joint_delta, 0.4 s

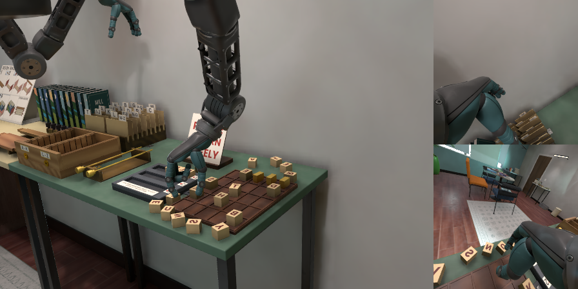R joints 22 77 -79 99 -81 63 60, 161 -417 862, -15 -14 -98, -68 73 0, 24, tips 15 20 125, 15 74 125, 6 43 74, -10 40 66. L joints 25 13 -28 132 6 -114 33, 458 116 1211, 0 0 -100, -100 0 0, 96, tips 15 12 123, 21 -106 124, 4 -106 125, -13 -107 122. Torso joints 548. Camera -414 -1000 1235, 73 61 -31, 63 -78 -6

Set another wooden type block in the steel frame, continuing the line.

R448540493430620445452499t500500500i500500500m500500500r500500500 L500500500500500500500500
